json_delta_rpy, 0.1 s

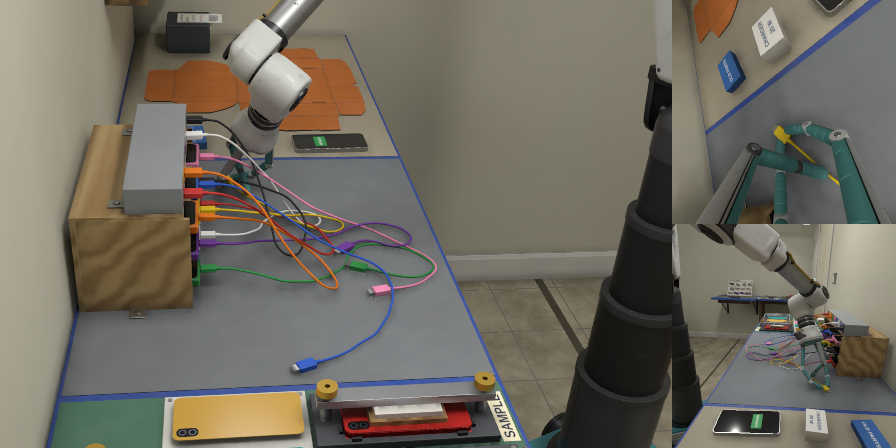R 524 -557 860, 9 -57 -82, -12 81 -57, 39, tips 0 53 154, 12 0 198, -12 0 198. Base. Camera 1068 762 1596, -44 -74 -50, -87 48 5

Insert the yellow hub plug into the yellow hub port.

{"arm": {"position": {"x": -0.4, "y": -0.1, "z": 5.5}, "rotation": {"roll": 0.0, "pitch": 0.0, "yaw": 0.8}, "grip": 0.14}}
